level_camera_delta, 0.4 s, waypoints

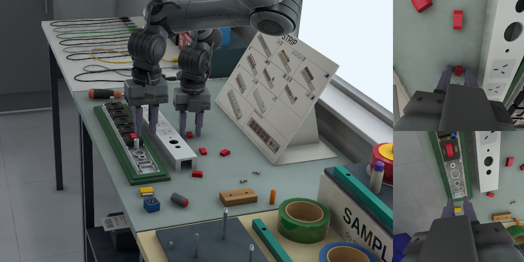R -89 666 1348, 0 100 0, 94 0 34, 25. L 21 768 1552, -1 100 0, -99 -1 -17, 34. Base. Camera 786, 2 44 90, 100 -5 0

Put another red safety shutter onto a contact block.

R500500500500500499500 L500500500500499500466 B500500500
